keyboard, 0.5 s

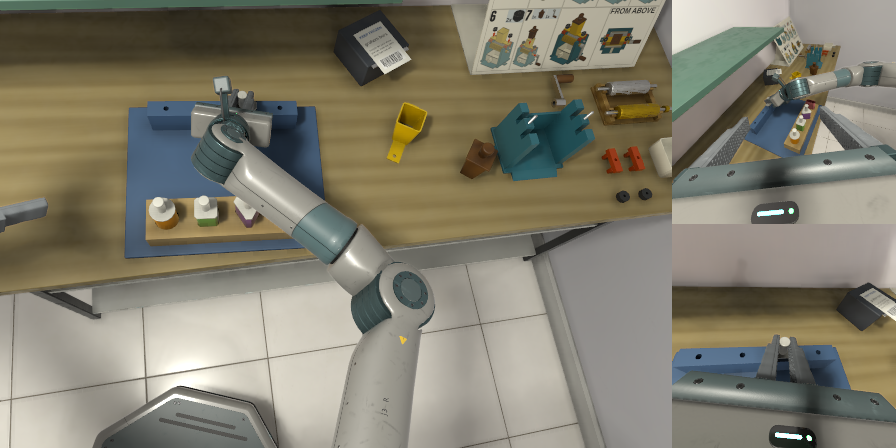R -51 837 533, 6 62 78, 100 0 -8, 17. L -292 554 243, 70 51 50, 60 -4 -80, 128. Base. Camera 1773, 15 94 32, 99 -16 0

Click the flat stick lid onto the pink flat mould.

R> d4 r83 s10 q5 x9
